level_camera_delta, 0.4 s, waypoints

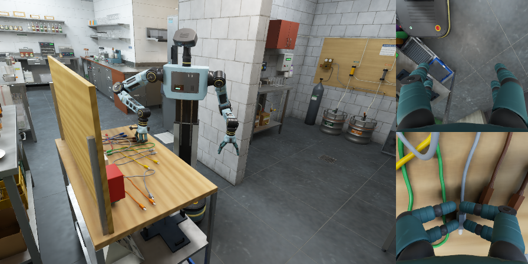R -375 687 1375, -15 98 -9, -53 0 85, 3, tips 19 -16 107, 19 4 106, -19 9 109, -19 -13 109. L 254 705 1340, 0 100 0, 100 0 -6, 112, tips 19 66 131, 19 -66 131, -19 -66 131, -19 66 131. Base. Camera 1540, 2 39 92, 100 -5 0

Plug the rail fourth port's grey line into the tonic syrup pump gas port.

R499503501500499500497t500511493i500486489m500483485r500518484 L500500500500500500500t500500500r500500500 B500500500
